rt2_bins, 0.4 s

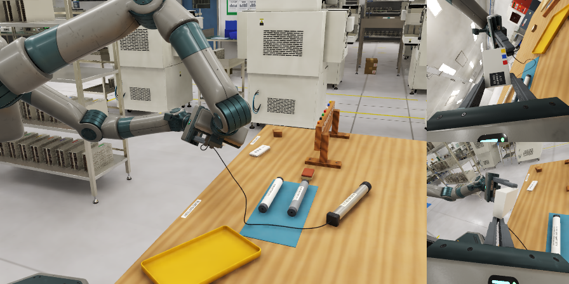R 559 -459 185, 26 79 -55, 73 -54 -42, 7. L 643 -399 181, 7 -100 7, -55 -10 -83, 69. Camera 5 -1340 569, 51 79 -34, 84 -55 -2

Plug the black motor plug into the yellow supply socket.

0 121 127 117 130 126 126 254 128 128 128 128 128 128 137
